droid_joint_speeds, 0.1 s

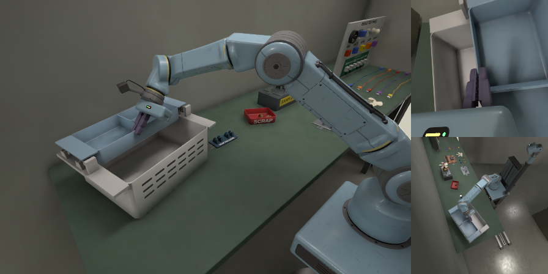R joints -30 49 -7 61 30 84 57, 608 419 1050, -18 69 -70, 97 25 -1, 2. Torso joints 507. Base. Camera 64 621 1387, 64 -54 -55, -64 -77 0

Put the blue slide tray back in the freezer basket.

[0.01, 0.08, 0.01, -0.04, 0.02, -0.03, -0.01, 1.00, 0.000, 0.000, 0.000, 0.00]
